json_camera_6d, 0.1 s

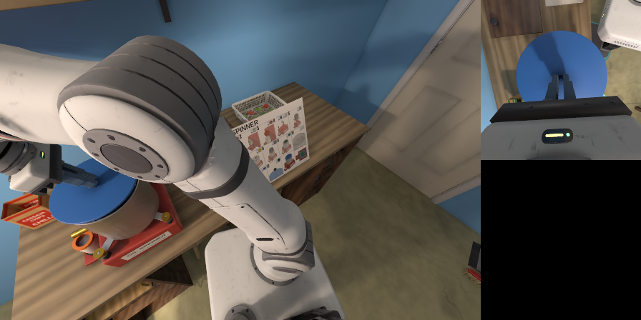R -370 50 426, 29 42 86, 54 67 -51, 9. Base. Camera 689, 0 -60 -80
{"arm": {"position": [-0.370, 0.050, 0.426], "rotation": [0.787, -0.616, 0.033, 0.544, 0.667, -0.509], "gripper": 0.009}, "base": [0.000, 0.000, 0.000]}

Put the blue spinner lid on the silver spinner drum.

{"arm": {"position": [-0.369, 0.053, 0.430], "rotation": [0.786, -0.617, 0.032, 0.544, 0.667, -0.508], "gripper": 0.000}, "base": [0.000, 0.000, 0.000]}
